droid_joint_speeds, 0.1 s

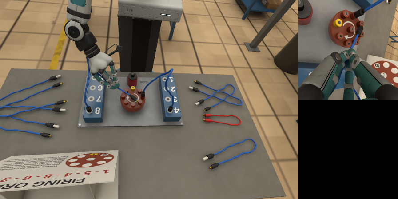R joints 29 35 118 63 45 -57, 541 -84 947, 33 54 -77, 89 -45 7, 1, tips 0 -6 148, 10 -2 152, 3 6 150, -6 11 149, -10 -5 152. Torso joints 755. Base. Camera 988 10 1537, -54 9 -84, -2 99 12

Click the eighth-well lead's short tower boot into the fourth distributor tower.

[-0.17, -0.27, -0.10, -0.89, -0.05, 0.51, 0.99, 0.000, 0.000, 0.000, 0.000, 0.000, 0.000, 0.000, 0.000, 0.000, 0.000, 0.000, 0.000, 0.000, 0.000, 0.000, 0.000, 0.000, 0.000, 0.00]
